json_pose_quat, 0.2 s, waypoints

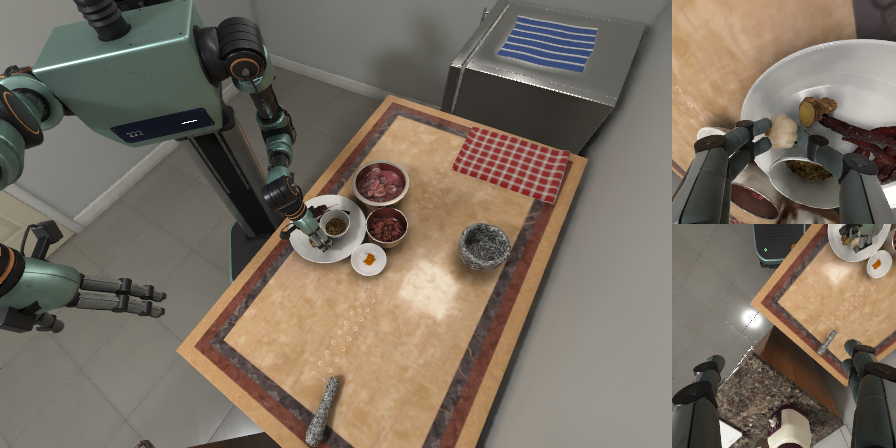R 622 11 480, 0 0 -100, 0 100 0, 126, tips 0 -75 146, 12 74 147, -12 74 147. L 346 314 47, 18 31 -93, -91 -30 -27, 25, tips 0 21 144, 12 -21 146, -12 -21 146. Camera 807 359 891, -52 0 -86, 19 98 -11
{"right": {"position": [0.622, 0.011, 0.480], "rotation": [0.001, 0.000, -1.000, 0.001], "gripper": 0.126, "thumb": [0.000, -0.075, 0.146], "index": [0.012, 0.074, 0.147], "middle": [-0.012, 0.074, 0.147]}, "left": {"position": [0.346, 0.314, 0.047], "rotation": [0.182, -0.807, 0.561, 0.017], "gripper": 0.025, "thumb": [0.000, 0.021, 0.144], "index": [0.012, -0.021, 0.146], "middle": [-0.012, -0.021, 0.146]}}

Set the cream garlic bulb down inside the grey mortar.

{"left": {"position": [0.353, 0.315, 0.072], "rotation": [0.182, -0.796, 0.577, 0.013], "gripper": 0.010, "thumb": [0.000, 0.000, 0.135], "index": [0.012, -0.003, 0.140], "middle": [-0.012, -0.004, 0.140]}}
